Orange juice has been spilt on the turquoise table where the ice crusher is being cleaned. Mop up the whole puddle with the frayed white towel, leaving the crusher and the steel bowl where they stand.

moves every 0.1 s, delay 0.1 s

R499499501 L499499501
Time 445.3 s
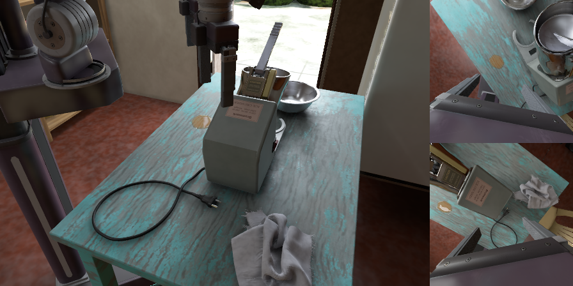C536 R500578404500600500538500408110e446479414 L487584487500600500538500407110e429490498

R501501498500499500500 L497499504
R504505493500497500500 L494500510
R510511484500495500500 L488500520
R516518474500492500500 L482500531
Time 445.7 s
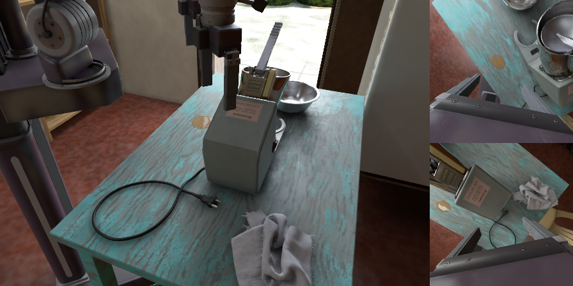C536 R502580401499600500541501409110e447480413 L485585490500600500538500407110e429489498

R521523466500488499500 L477500540
R524527462499487499500 L474500546
R526528460499486499500 L472500549
R527528459499486499500 L471501550
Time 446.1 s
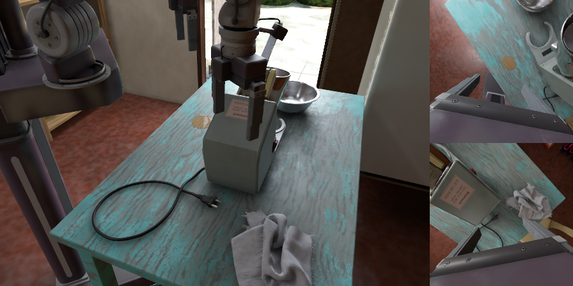C536 R512591387499600501555501417110e459487406 L476585507500600499538499407110e422484505

R526529460499486499500 L471501550
R525532461499487499500 L471500550
R523535464499487498500 L471500550
R521538467499487498500 L472501550
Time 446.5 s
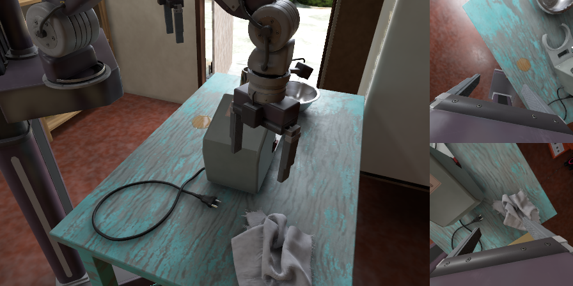C536 R523604370499600501571502429110e472502395 L464585527501600499538499407110e414481513

R518541472498488499500 L473501547
R515545477498489499500 L475500544
R511546483499490499500 L480500535
R508545488499491498500 L486500524
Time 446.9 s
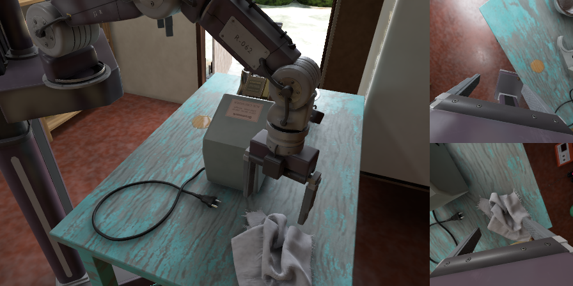C536 R530622359499600501582501443110e481522387 L454586546501600499538499407110e409480519

R505537493499493498500 L491500514
R502525496499496499500
R501513499499498499500
R500504500
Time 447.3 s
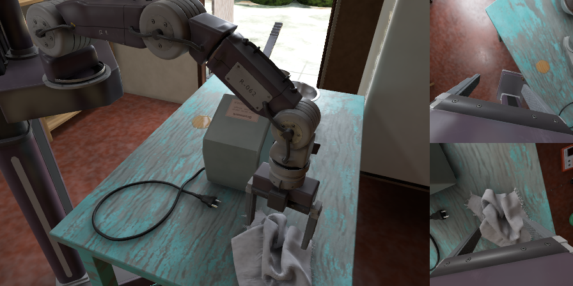C536 R532637356499600500587501450110e483537384 L451586551500600500538500407110e408480522

hold
hold
R499498500500500500500
hold
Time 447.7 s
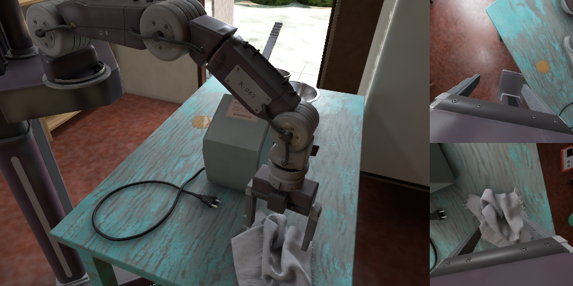C536 R532637356500600500587500450110e483538384 L451586551500600500538500407110e408480521

L498499501
hold
hold
R499499501
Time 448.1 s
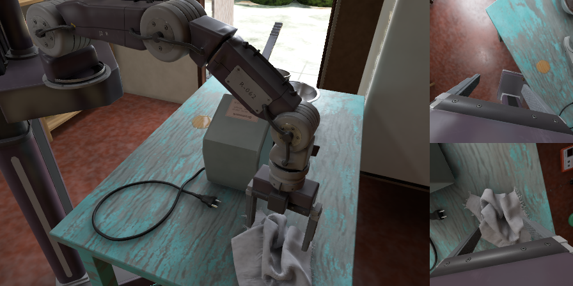C536 R532637356500600500587500450110e483538384 L451586551500600500538500407110e408480521

R499503501
R499507501
R499514501
R499519500
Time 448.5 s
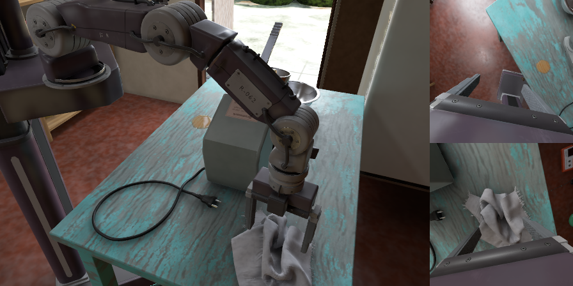C536 R532640356500600500587500450110e484540384 L451586551500600500538500407110e408480521

R499522500
R499521500
R499516500
R499510500 L498500501
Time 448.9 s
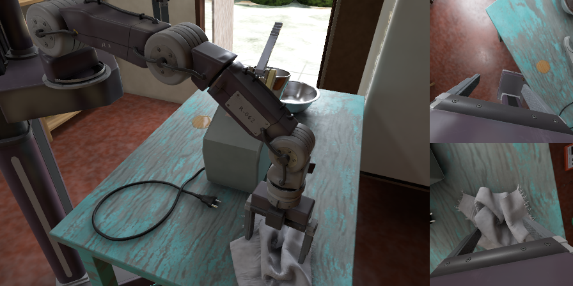C536 R532649356500600500587500450110e484549384 L451586551500600500538500407110e408480521

hold
R499502501
hold
R500501500500500499490
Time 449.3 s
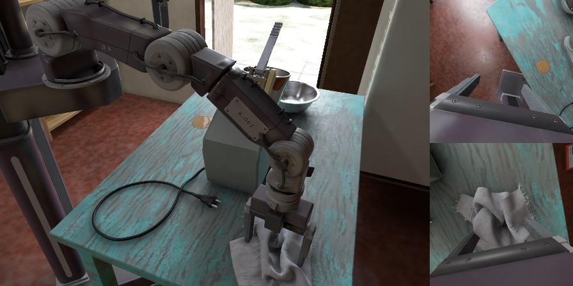C536 R532650356500600500587500450110e484552384 L450586551500600500538500407110e408480522

R500501500500500499490
R500501500499500499490
R500501500499500499490
R501501499500500499490
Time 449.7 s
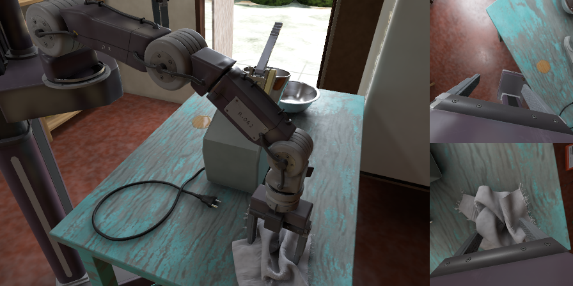C536 R532650357500600500587500450090e484551384 L450586551500600500538500407110e408480522

R501501499500500500490
R500501500499500500490
R500501500499500499490
R501501500500500499490
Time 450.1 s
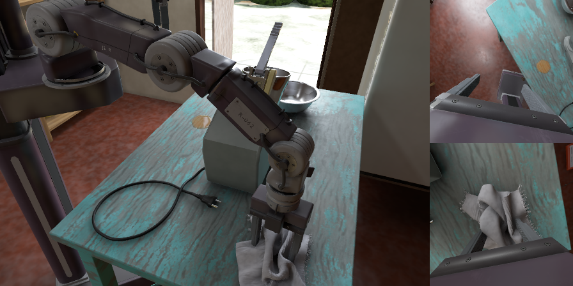C536 R532651357499600500587501450071e484552384 L450586551500600500538500407110e408480522

R501501499500500499490
R500501499499500499490
hold
hold
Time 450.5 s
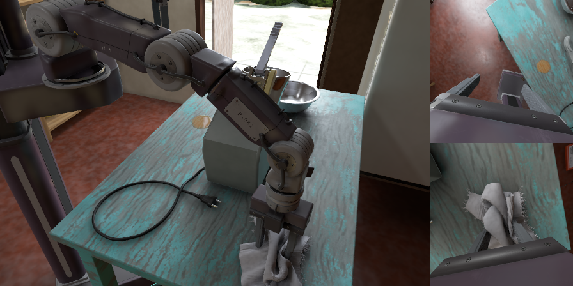C536 R532650357500600500587500450055e484552384 L450586551500600500538500407110e408480522

hold
R500501500500500499490
R500501500500500499490
R500501500500500500490
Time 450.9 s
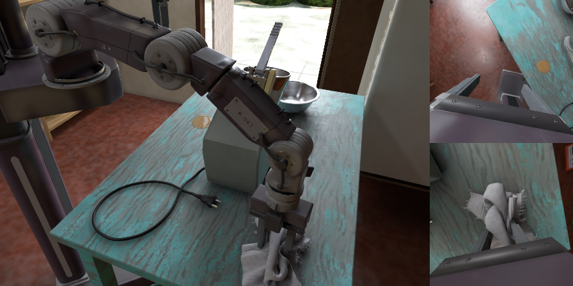C536 R532650357500600500587500450045e484551384 L450586551500600500538500407110e408480522

R500501500500500500490
R500501500499500500490
R500501500499500499490
R500501500500500499490
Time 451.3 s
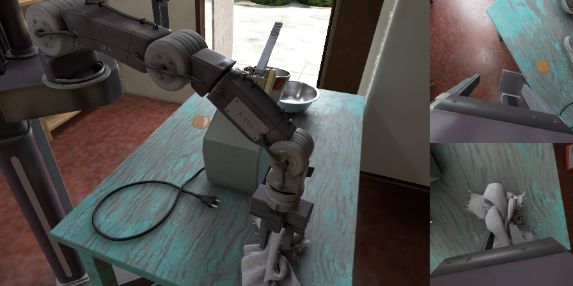C536 R532651357499600500587500450036e484552384 L450586551500600500538500407110e408480522

R500501499500500500490
R500501499500500500490
R500501500500500500490
R500501500500500499490
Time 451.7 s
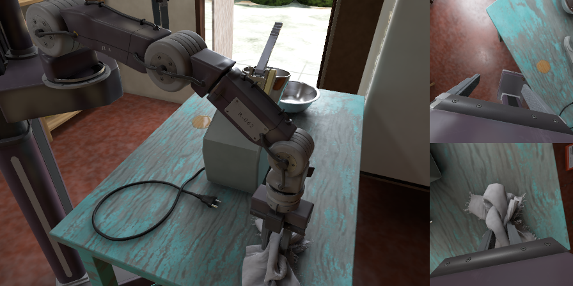C536 R532650356500600500587501450028e484552384 L450586551500600500538500407110e408480522

R499501500499500499490
R499501500499500500490
R499501500500500500490
R499502500500500500490
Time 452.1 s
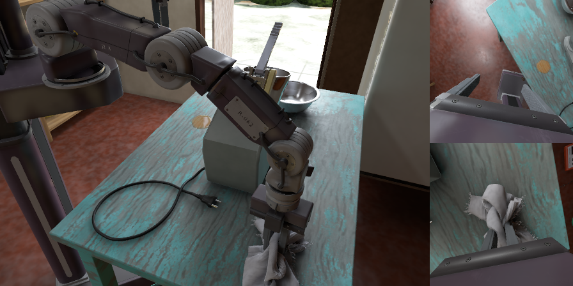C536 R532650356500600500587500450019e484551384 L450586551500600500538500407110e408480522

R499502500500500500490
R499498500500500500491
R499493500500500500491
R500483500500500500491
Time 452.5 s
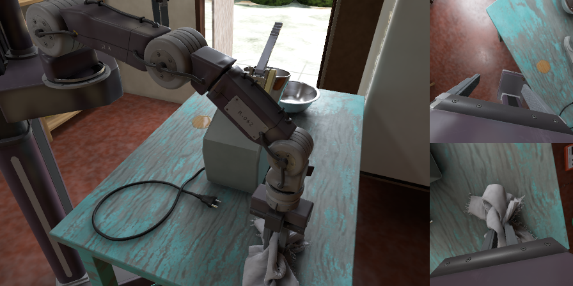C536 R532650356500600500587500450018e484551384 L450586551500600500538500407110e408480522

R500470500
R498458501
R495450502
R490447503
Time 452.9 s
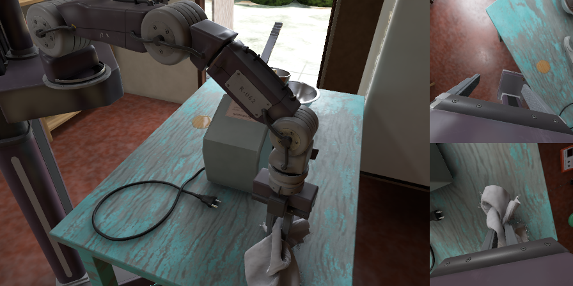C536 R532637356501600500587499450018e484540384 L451586551500600500538500407110e408480521

R485448504
R482453505
R479459505
R481468505
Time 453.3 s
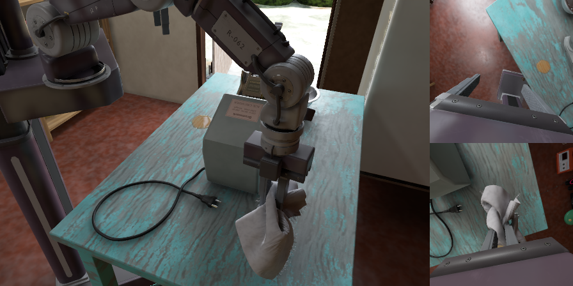C536 R527616358501600500587499450018e479519386 L451586551500600500538500407110e408480521

R486479504
R492488502
R496495501
hold
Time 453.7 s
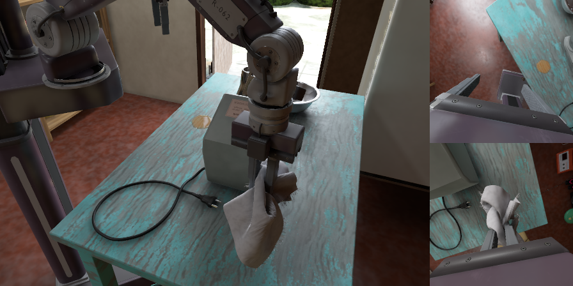C536 R522608359500600500587500450018e474509387 L450586551500600500538500407110e408480522

hold
hold
hold
hold
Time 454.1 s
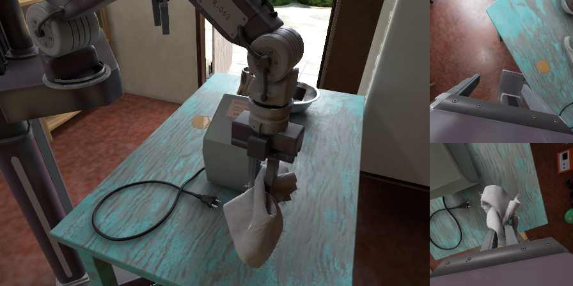C536 R522609359500600500587500450018e474509387 L451586551500600500538500407110e408480522

R498498501
hold
hold
hold
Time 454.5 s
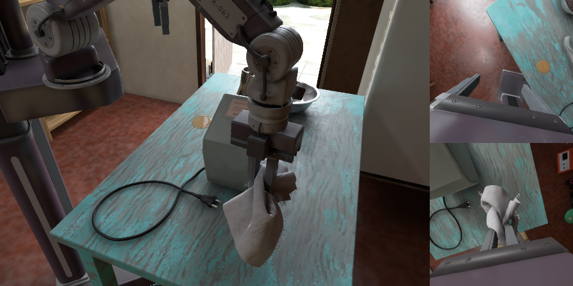C536 R522608359500600500587500450018e474509387 L451586551500600500538500407110e408480522

hold
hold
hold
hold
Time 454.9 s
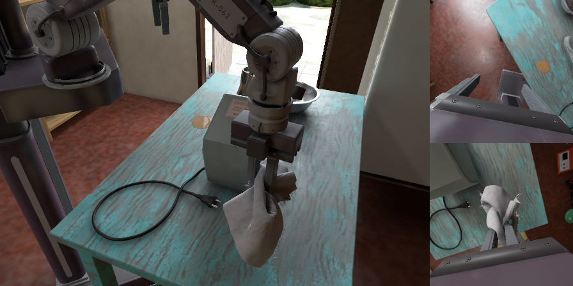C536 R522608359500600500587500450018e474509387 L451586551500600500538500407110e408480522

hold
hold
R496495504
R491490509
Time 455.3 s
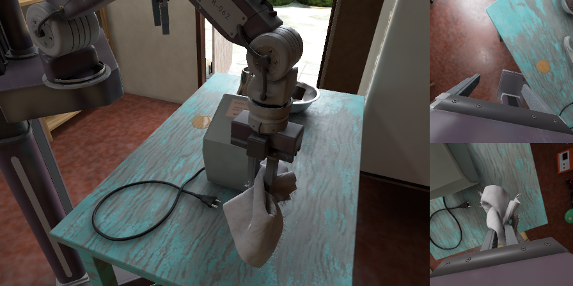C536 R521608359500600500587500450018e474509387 L451586551500600500538500407110e408480522

R484482517
R478475525
R474471532
R471471537
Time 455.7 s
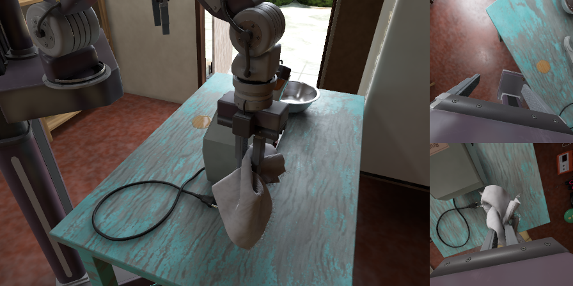C536 R515600367501600499587499450018e469499392 L451586551500600500538500407110e408480522

R470474540
R471477542
R472481545
R472485547
